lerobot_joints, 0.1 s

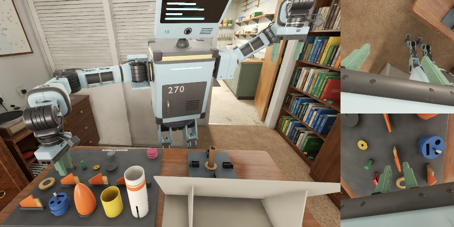R joints 105 78 -99 87 -89 84 -67, 423 -552 102, 0 1 -100, 97 -25 0, 24. L joints 3 118 42 106 -53 109 -145, 316 392 421, 0 0 -100, 0 -100 0, 110. Torso joints 500. Base. Camera 910 -275 521, -87 20 -45, 23 97 -2
{"right_j1.pos": 105.0, "right_j2.pos": 78.1, "right_j3.pos": -99.5, "right_j4.pos": 87.2, "right_j5.pos": -88.7, "right_j6.pos": 83.8, "right_j7.pos": -66.7, "right_grip.pos": 22, "left_j1.pos": 2.7, "left_j2.pos": 118.3, "left_j3.pos": 42.0, "left_j4.pos": 105.6, "left_j5.pos": -52.5, "left_j6.pos": 108.8, "left_j7.pos": -145.1, "left_grip.pos": 100, "t1.pos": 500.3, "forward.pos": 0.0, "left.pos": 0.0, "turn_left.pos": 0.0}

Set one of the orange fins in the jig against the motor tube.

{"right_j1.pos": 103.2, "right_j2.pos": 78.2, "right_j3.pos": -100.1, "right_j4.pos": 87.8, "right_j5.pos": -89.7, "right_j6.pos": 81.1, "right_j7.pos": -66.0, "right_grip.pos": 22, "left_j1.pos": 2.7, "left_j2.pos": 118.3, "left_j3.pos": 42.0, "left_j4.pos": 105.6, "left_j5.pos": -52.5, "left_j6.pos": 108.8, "left_j7.pos": -145.1, "left_grip.pos": 100, "t1.pos": 500.2, "forward.pos": 0.1, "left.pos": 0.0, "turn_left.pos": 0.0}
